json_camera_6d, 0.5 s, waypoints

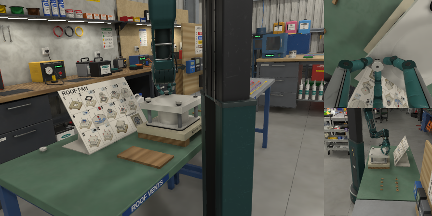R 27 -86 1262, 6 97 25, -38 26 -89, 31, tips 0 -24 151, 20 12 151, -21 12 152. Base. Camera 1233, -6 -96 -26
{"arm": {"position": [0.027, -0.086, 1.262], "rotation": [0.923, 0.042, -0.384, -0.381, 0.256, -0.888], "gripper": 0.031, "thumb": [0.000, -0.024, 0.151], "index": [0.020, 0.012, 0.151], "middle": [-0.021, 0.012, 0.152]}, "base": [0.000, 0.000, 0.000]}

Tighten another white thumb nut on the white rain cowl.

{"arm": {"position": [0.027, -0.087, 1.262], "rotation": [0.805, 0.109, -0.583, -0.591, 0.236, -0.771], "gripper": 0.026, "thumb": [0.000, -0.022, 0.152], "index": [0.017, 0.009, 0.153], "middle": [-0.020, 0.012, 0.152]}, "base": [0.000, 0.000, 0.000]}
